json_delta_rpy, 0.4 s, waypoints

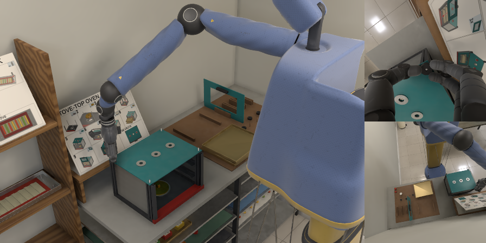R 781 304 224, 0 -1 -100, 84 -55 1, 15, tips 0 -19 158, 15 19 160, -15 19 160. Base. Camera -582 1253 1440, 59 -60 -54, -72 -69 -2

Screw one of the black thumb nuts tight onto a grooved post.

{"arm": {"position": {"x": 0.7, "y": 1.5, "z": -0.1}, "rotation": {"roll": -0.1, "pitch": 0.0, "yaw": -36.6}, "grip": 0.00, "thumb": {"thumb_x": 0.0, "thumb_y": 17.8, "thumb_z": -10.1}, "index": {"index_x": 0.0, "index_y": -16.0, "index_z": -8.1}, "middle": {"middle_x": 0.0, "middle_y": -16.0, "middle_z": -8.1}}}
